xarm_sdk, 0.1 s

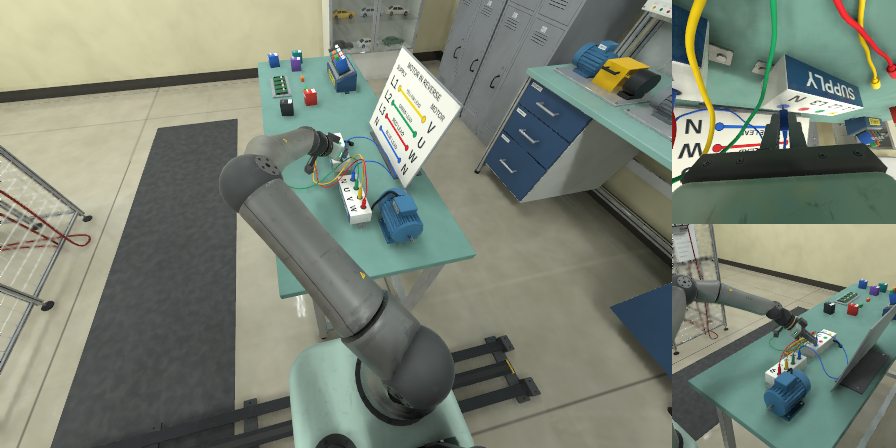R 737 -58 71, 47 -62 -64, 80 60 0, 11. Camera 3 134 653, 58 -13 -80, -22 -98 0
arm.set_servo_cartesian([736.5, -58.0, 71.1, 179.6, 50.5, 126.6])
arm.set_gripper_position(88)

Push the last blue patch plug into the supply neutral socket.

arm.set_servo_cartesian([736.6, -58.1, 58.2, 179.8, 50.0, 126.7])
arm.set_gripper_position(3)
